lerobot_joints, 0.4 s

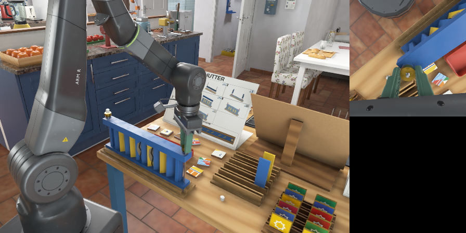R joints 23 26 103 0 51 24, 399 -214 979, 0 0 -100, 73 69 0, 25. Torso joints 479. Base. Camera -245 -451 1429, 82 35 -45, 41 -91 3
{"j1.pos": 22.7, "j2.pos": 26.3, "j3.pos": 102.5, "j4.pos": -0.2, "j5.pos": 51.3, "j6.pos": 23.9, "grip.pos": 22, "t1.pos": 479.0, "forward.pos": 0.0, "left.pos": 0.0, "turn_left.pos": 0.0}

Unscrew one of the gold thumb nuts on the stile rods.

{"j1.pos": 22.7, "j2.pos": 26.3, "j3.pos": 102.6, "j4.pos": -0.2, "j5.pos": 51.1, "j6.pos": -31.1, "grip.pos": 0, "t1.pos": 478.9, "forward.pos": 0.0, "left.pos": 0.0, "turn_left.pos": 0.0}
